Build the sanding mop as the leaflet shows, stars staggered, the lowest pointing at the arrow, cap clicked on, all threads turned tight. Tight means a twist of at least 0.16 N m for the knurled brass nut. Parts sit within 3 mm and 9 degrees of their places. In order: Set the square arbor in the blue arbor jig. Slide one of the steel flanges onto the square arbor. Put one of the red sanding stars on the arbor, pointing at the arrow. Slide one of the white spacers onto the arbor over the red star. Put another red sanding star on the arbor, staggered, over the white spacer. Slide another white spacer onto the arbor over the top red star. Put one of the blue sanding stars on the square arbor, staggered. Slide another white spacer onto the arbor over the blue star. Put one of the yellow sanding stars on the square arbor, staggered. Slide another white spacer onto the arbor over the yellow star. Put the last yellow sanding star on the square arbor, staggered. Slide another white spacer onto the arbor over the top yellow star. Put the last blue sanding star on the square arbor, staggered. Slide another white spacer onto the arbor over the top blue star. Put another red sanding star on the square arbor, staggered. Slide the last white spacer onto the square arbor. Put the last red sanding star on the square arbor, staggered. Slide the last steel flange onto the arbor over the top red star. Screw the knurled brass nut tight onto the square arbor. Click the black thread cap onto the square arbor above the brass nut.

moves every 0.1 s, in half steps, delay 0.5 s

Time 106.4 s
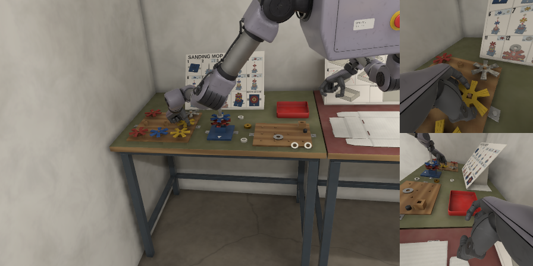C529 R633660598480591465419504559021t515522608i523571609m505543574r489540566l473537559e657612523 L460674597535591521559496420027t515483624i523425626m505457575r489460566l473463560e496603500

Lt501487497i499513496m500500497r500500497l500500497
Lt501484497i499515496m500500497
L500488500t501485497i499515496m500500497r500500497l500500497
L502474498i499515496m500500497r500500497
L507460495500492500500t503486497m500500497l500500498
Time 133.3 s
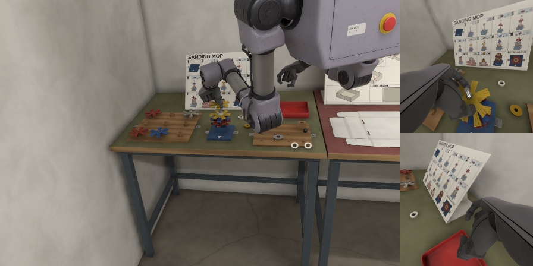C529 R585650624464591480459504591021t515522609i523571610m505544574r489540566l473537559e626610532 L501646576530594514546498411019t515478625i522433625m505455562r488457555l472460551e535617478

R513510496 Lt502487497i499512496
R526520489 L500498502t501496499i500504499
R545532481 L502498500t500501500i500499500
R553538478500502500500
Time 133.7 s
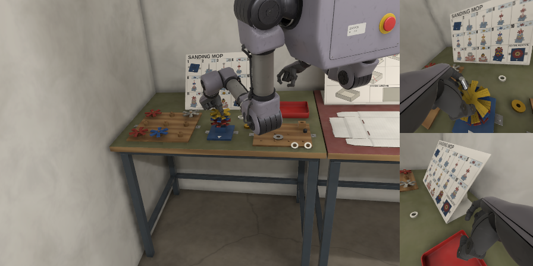C529 R585650624464591480459504591021t515522609i523571610m505544574r489540566l473537559e626610532 L501654575530594513546498411019t515478625i522433625m505455562r488457555l472460551e535617476

R549536480 Li500499500
R534528484 L500498500t500501500
R517514492 L496488500t500503500i500497500
R506506497 L490478497t501507500i501492500m500501503r500501503l500501502
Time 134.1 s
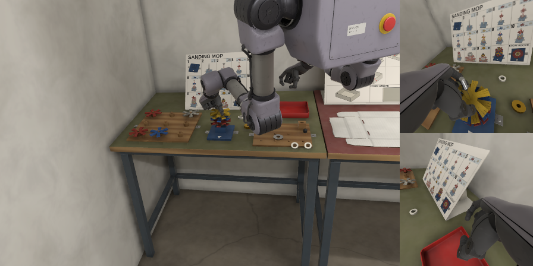C529 R588653622464591480459504591021t515522609i523571610m505544574r489540566l473537559e628610531 L501654576530594514546498411020t515479625i522433625m505455562r488457555l472460551e535617476

L469474490t500510500i501487500m500502507r500501505l500501504
L448474483t500512499i501486499m500502507r500501505l500501504
L442478481t500505500i501493500m500501507r500501506l500501505
L454482484t500499500i500499500m500500505r500501505l500501504
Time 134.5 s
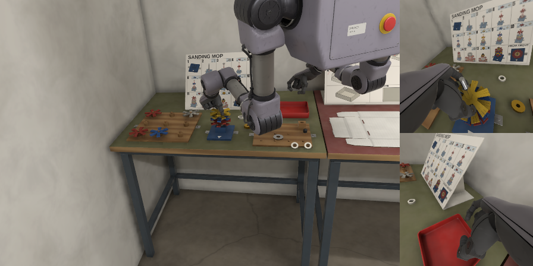C529 R597659618464591480460504592021t515522609i523571610m505544574r489540566l473537559e636613526 L501653575530594513546498411022t515480625i522431626m505455562r488457555l472460551e535617476

L475490491t500497500i500503500r500501504l500501503
Li500502500
Lm500500501r500500501l500500501
Lr500500501
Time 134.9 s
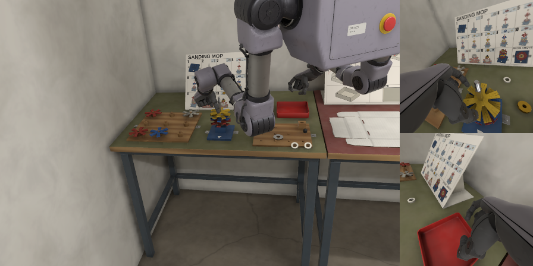C529 R597660618464591480460504592021t515522609i523571610m505544574r489540566l473537559e637613526 L494648573530595514546498411039t515491624i524417625m505457569r488459560l473461555e529618475

B500502501
B502510510
B504524527
B506539545
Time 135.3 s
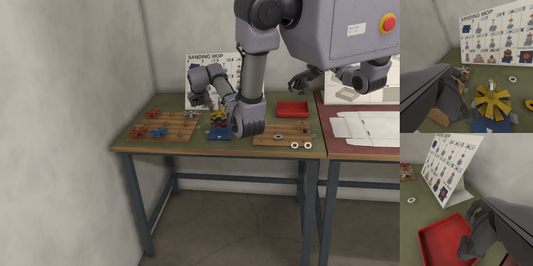C529 R598660618464591480460504592021t515522609i523571610m505544574r489540566l473537559e637613526 L489646571530594514546498411036t515489624i524418625m505457574r489460565l473462559e522618472

B507551557
B508555561
B507550557
B506540546
B503523527
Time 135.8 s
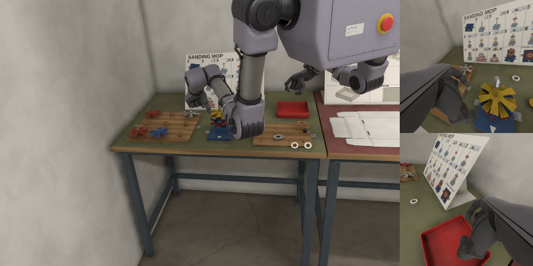C529 R590660618465591479457505590021t515522609i523571610m505544574r489540566l473537559e631613527 L483646568530594515549498413036t515489624i524418625m505457574r489460566l473462559e518618470

hold
hold
hold
hold
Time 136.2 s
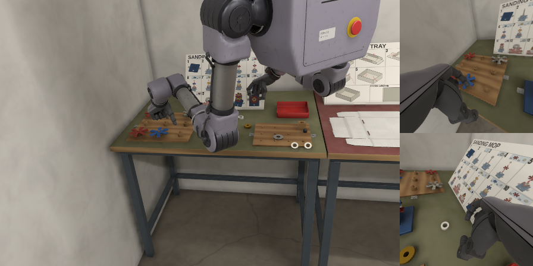C529 R542660612469591473443504582021t515522609i523571610m505544574r489540566l473537559e599613529 L445646545526594519563498422036t515489624i524418625m505457574r489460566l473462559e497618454

hold
hold
hold
R498520499
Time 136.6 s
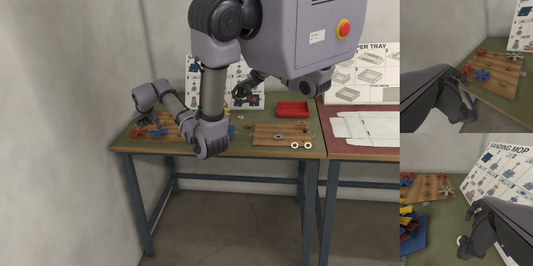C529 R530660609471591472439505579021t515522609i523571610m505544574r489540566l473537559e590613529 L436646537526594521567498425036t515489624i524418625m505457574r489460566l473462559e492618449

R494544498
R493566497500498500500
R492576499
R494576500
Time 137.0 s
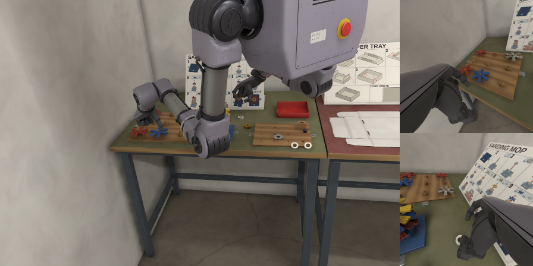C529 R530660609470591472439504579021t515522609i523571610m505544574r489540566l473537559e591613529 L436646537526594520566498425036t515489624i524418625m505457574r489460566l473462559e492618449

R498562499
R501546498
R500530500
R499514502
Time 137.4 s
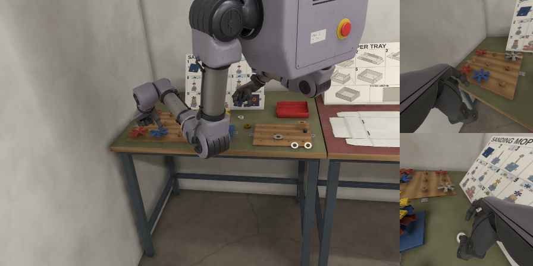C529 R529667609470591471438505579021t515522609i523571610m505544574r489540566l473537559e589613529 L436646537526595520566498425036t515489624i524418625m505457574r489460566l473462559e492618449

hold
hold
hold
Rt500503500i500496500
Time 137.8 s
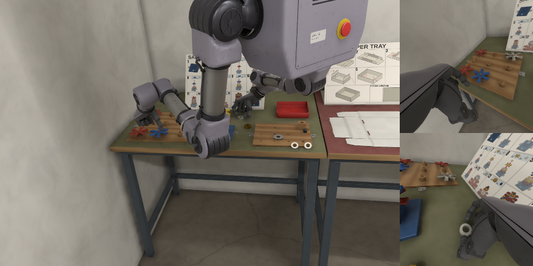C529 R528681608470591471438505578021t515522609i523571610m505544574r489540566l473537559e586611532 L436646537526595520566498425036t515489624i524418625m505457574r489460566l473462559e492618449

Rt500505500i500495500
Ri500495500
R501502498i500495500
Ri500495500
Rt500499500i500498499
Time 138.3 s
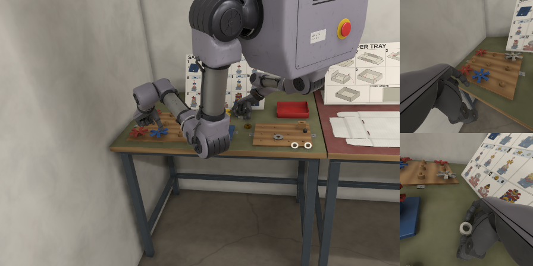C529 R528682609470591472438504579021t516521608i523571610m505544574r489540566l473537559e585611533 L436646537526594520566498425036t515489624i524418625m505457574r489460566l473462559e492618449

Rt500505498i499494496m500500497r500500498l500501498
Rt501510496i499490494r500500497l500500497
R501494498i499491496m500500497
R500478500t500504499i499495498m500500497r500500497l500500498
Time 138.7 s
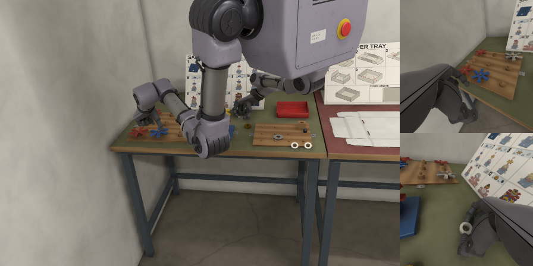C529 R528682609470591472438504579014t516525608i523565610m505544574r489540566l473537559e585611533 L436646537526594520566498425036t515489624i524418625m505457574r489460566l473462559e492618449

R494460498500496500500t501502500i500496499m500500497r500500497l500500498
R488444491500492500500m500500497l500500498
R478428479499484502500t501503499m500500497r500500497l500500498
R472414468499478502500t501504498i500494497m500500497l500501498
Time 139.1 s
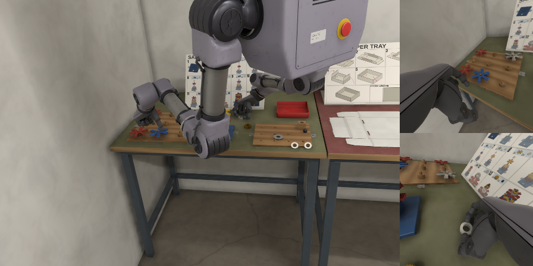C529 R528682608471591472438505579012t516526607i522564609m505544572r489540564l473538557e585611532 L436646537526595520566498425036t515489624i524418625m505457574r489460566l473462559e492618449

R467404459500472500500t501506498i499493497m500500497r500501497l500501498
R464406456498468499500t501507497i499492496m500500497l500501498
R459406452498464499500t501508497i499491495r500501498
R456412453497464501500t502510497i499490495m500501498r500501498l500501499
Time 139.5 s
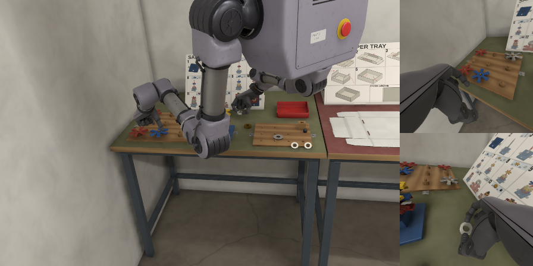C529 R527674607472591471435504576013t515526608i522564609m505544568r489540561l473538555e586612530 L436646537526594520566498425036t515489624i524418625m505457574r489460566l473462559e492618449

R453420450497462501500r500501499
R451426444497460501500t503513496i499486494r500502499l500501499
R448434441500458500500
R449446439500458500500
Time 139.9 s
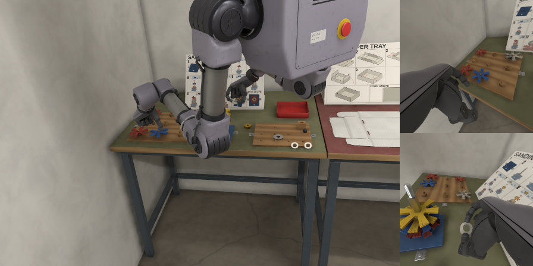C529 R521655598478591466422504562012t515527607i522564609m505544564r488541557l473539552e584613527 L436646537526595520566498425036t515489624i524418625m505457574r489460566l473462559e492618449

R453458445498462499500
R462474455498470499500
R474492468498478499500
R486516482498486499500t503509497i499490496
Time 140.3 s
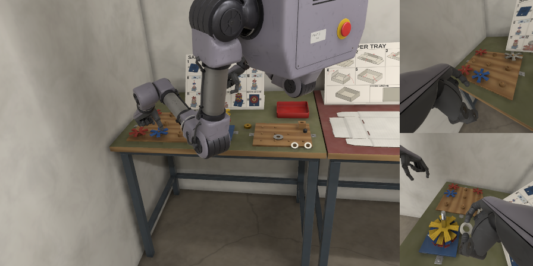C529 R512639588488591461408504540012t515527608i522563609m505545563r488543556l472540551e575611527 L436646537526595520566498425036t515489624i524418625m505457574r489460566l473462559e492618449

R492522493t503506498i500494497
hold
hold
R500500500
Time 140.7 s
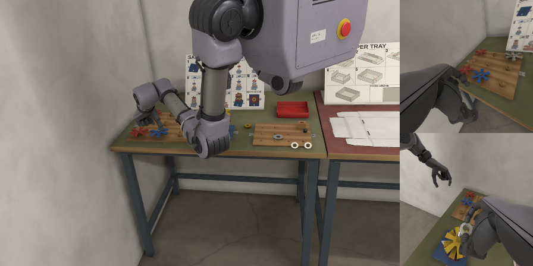C529 R503631577497591460401504516012t514527608i522563610m505545563r488543556l472540551e563607525 L436646537526595520566498425036t515489624i524418625m505457574r489460566l473462559e492618449

hold
hold
R502506501
R502514501
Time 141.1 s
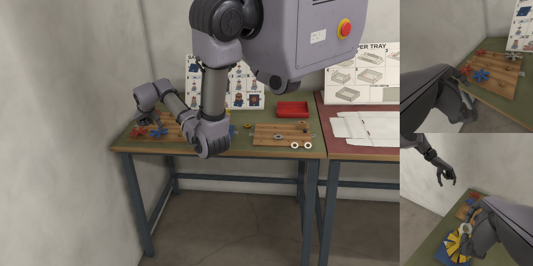C529 R502634575500591459401505512012t515527608i522563610m505545563r488543556l472540551e561607525 L436646537526595520566498425036t515489624i524418625m505457574r489460566l473462559e492618449

R503522499
R501528498
R500536500
R500540500502500501500
R500536500
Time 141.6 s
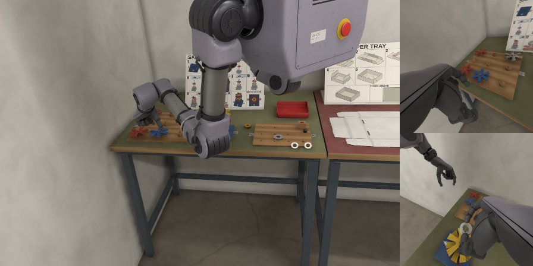C529 R502635575499591459401505512012t516527608i522563610m505545563r488543556l472540551e561607524 L436646537526594520566498425036t515489624i524418625m505457574r489460566l473462559e492618449

R500530500
R500538500
R501550498
R501544498
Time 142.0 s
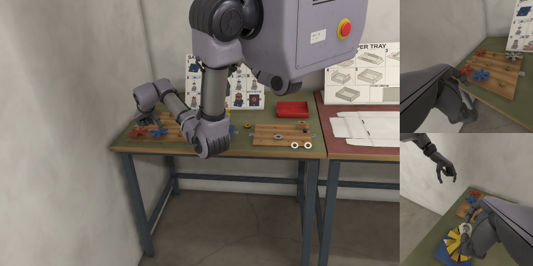C529 R502640575499591459401505512012t516527608i522563610m505545563r488543556l472540551e562607524 L436646537526595520566498425036t515489624i524418625m505457574r489460566l473462559e492618449

R500528500
R499512502t501507498i499492496
Rt501506498i499493497
hold
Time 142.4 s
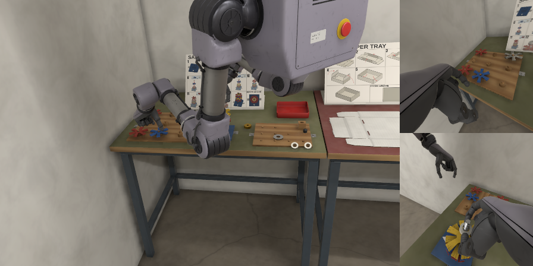C529 R502648576499591459401505512012t516527608i522563610m505545563r488543556l472540551e564608524 L436646537526595520566498425036t515489624i524418625m505457574r489460566l473462559e492618449

hold
hold
R500498500t501504499i499495498 L486504486500498500500
Rt501501499i500498499 L471508469501494498500
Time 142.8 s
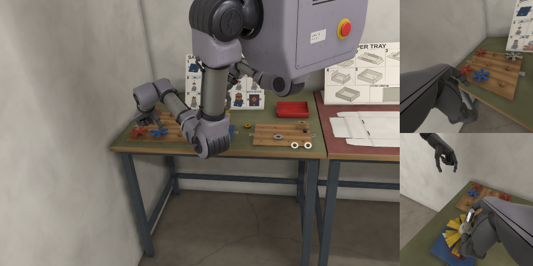C529 R502655575499591459401504512012t516527608i522563610m505545563r488543556l472540551e564608524 L436646537526594520566498425036t515489624i524418625m505457574r489460566l473462559e492618449

R498498499t500499500i500501500 L448516446501490498500
R500496500 L432520431501486498500
R499488502t500499500 L420524419501486496500
R499480508t500499500i500500499 L416526414503484497500
R498474532t500496500i500503499 L411528410503484497500
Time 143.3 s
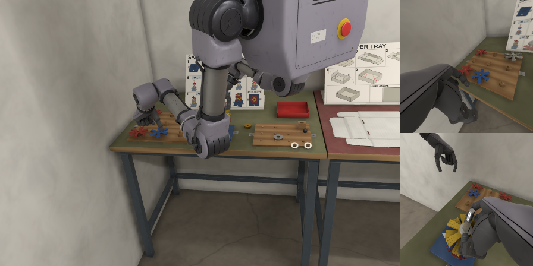C529 R502654576499591460401504512012t515527608i522563610m505545563r488543556l472540551e564608524 L436646536526594521567498426036t515489624i524418625m505457574r489460566l473462559e491618448

R499474553t500494500i501507499m500499503r500499503l500499502 L414528411503484497500
R500476562t500497500m500499506r500499505l501498505 L412526412503482497500
R496482548i500503500r500499505l501498507 L414526413503482499500
R498492527m500500506r500499505l500499505 L414526411501484498500
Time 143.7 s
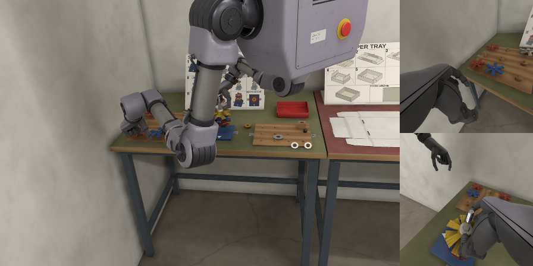C529 R502653576499591459401504512014t515525608i523565610m505545563r488543556l472540551e564608524 L423650524526594523573497431036t515489624i524418625m505457574r489460566l473462559e479616433

Rm500500506r500499504l500500504 L414528411501484498500
Rt500501500r500498504 L417524416503484499500
L425524422503484499500
Rm500500501r500499502 L442518439501488498500
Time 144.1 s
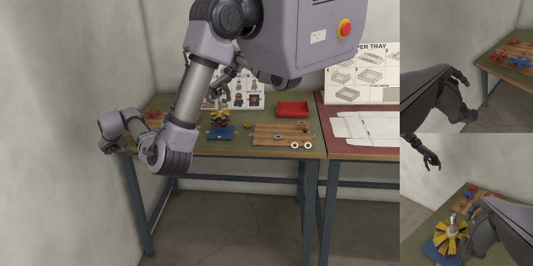C529 R502648584499591459401504512022t515520608i523571609m505544566r488543558l473539553e564604532 L405656506525593528580497440036t515489624i524418625m505457574r489460566l473462559e465607414

L460512459500492500500
L479506481
L493504491500498500500
hold
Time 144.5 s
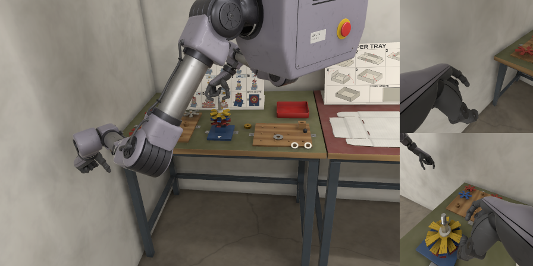C529 R502647588499591459401504512021t515521608i523571609m505544573r489541564l473538559e563602536 L387661488523592532586496450036t515489624i524418625m505457574r489460566l473462559e455598405

hold
hold
hold
L501500503
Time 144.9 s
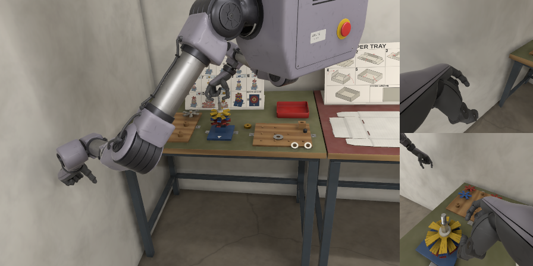C529 R502647588499591459401504512020t515522608i523571609m505544574r489540566l473538559e563602536 L378664478522591534589496455036t515489624i524418625m505457574r489460566l473462559e451594403

L503502503
hold
L502500501
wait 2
B500497496
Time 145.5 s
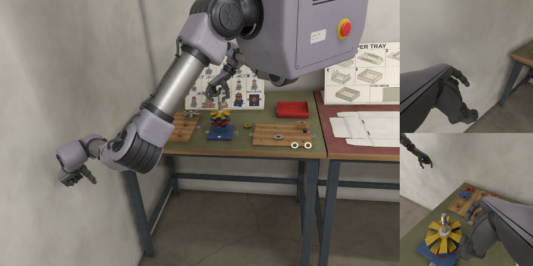C529 R502647588499591459401504512020t515522608i523571609m505544574r489540566l473538559e563602536 L378664478522591534589496455036t515489624i524418625m505457574r489460566l473462559e451594403

B502489484
B504477468
B505465452
B506456439
B507452431
